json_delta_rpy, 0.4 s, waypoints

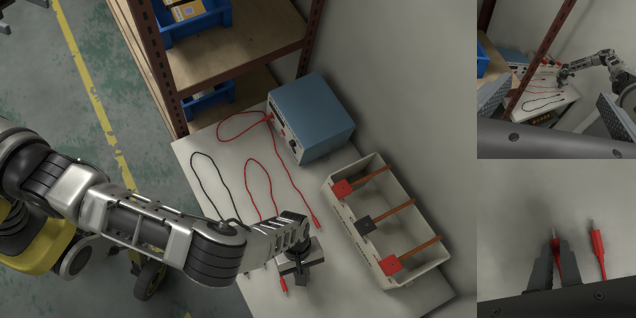R 155 -689 18, -29 -37 -88, -69 72 -7, 10. L 330 85 395, 8 -99 -7, -94 -9 32, 110. Base. Camera 5 -599 1027, 34 18 -92, 45 -89 -1

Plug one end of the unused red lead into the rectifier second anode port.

{"right": {"position": {"x": 10.4, "y": 12.3, "z": 21.1}, "rotation": {"roll": 0.0, "pitch": 0.0, "yaw": -0.4}, "grip": 0.00}, "left": {"position": {"x": 0.1, "y": -0.2, "z": 0.0}}, "base": {"forward": 0.1, "left": 0.1, "turn_left": 0.0}}
